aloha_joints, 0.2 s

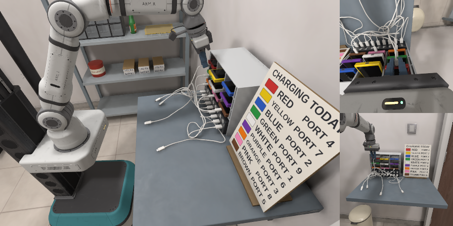R joints -10 24 70 -1 69 4, 683 105 185, 28 3 -96, -11 99 0, 11. Torso joints 321. Camera 559 -555 508, -3 75 -66, 100 0 -5
[-0.173, 0.421, 1.229, -0.019, 1.209, 0.071, 0.10, 0.321]

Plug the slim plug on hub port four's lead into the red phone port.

[-0.172, 0.440, 1.199, -0.018, 1.217, 0.069, 0.00, 0.321]
